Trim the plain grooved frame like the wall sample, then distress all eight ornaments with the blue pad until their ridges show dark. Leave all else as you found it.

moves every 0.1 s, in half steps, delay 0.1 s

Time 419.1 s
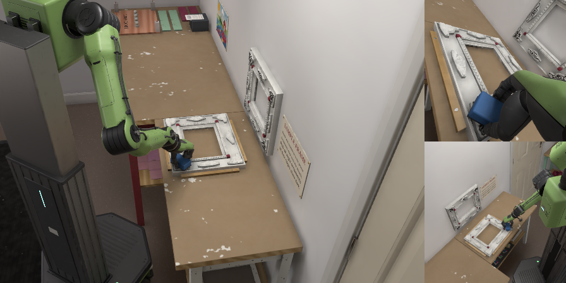C540 R475780554500600500564500577038t515520624i523573625m507574625r489543556e438690478

R465490554500498500500
R480480573500502500500
R487480590
R487492595
R485500598500498500500
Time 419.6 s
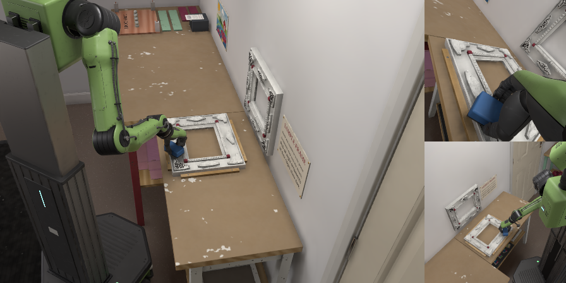C540 R470777572500600500564500577038t516520624i523573625m507573625r489543556e429702490

R488504593500496500500
R491512570500496500500
R492518546500496500500
R491516540500494500500
R491508543
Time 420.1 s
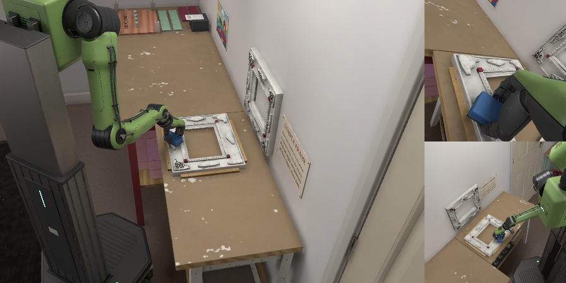C540 R467780590500600500561500579038t515520624i523573625m507573625r489543556e423710506

R497506510
R504506471500504500500
R511506443500506500500
R511506440500506500500
R505506478500502500500
